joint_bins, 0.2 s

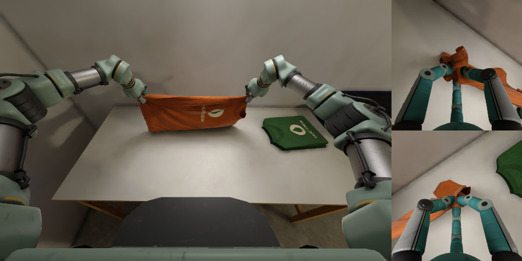R joints 81 38 -74 72 -142 84 -20, 724 -290 1120, 53 0 -85, -73 -50 -46, 5, tips 0 -12 145, 8 3 143, -9 5 143. L joints 96 38 -102 74 -122 68 -6, 719 288 1119, 52 1 -85, 74 -49 45, 6, tips 0 12 144, 10 -4 143, -10 -5 144. Torso joints 504. Base. Head 0 48. Camera 108 0 1537, 67 0 -75, 0 -100 0

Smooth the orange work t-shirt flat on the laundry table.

125 134 124 141 130 137 131 16 128 128 128 128 128 128 128 128 128 127 133 125 141 128 134 131 11 128 127 128 128 128 128 128 128 128 128 128 128 128 128 128
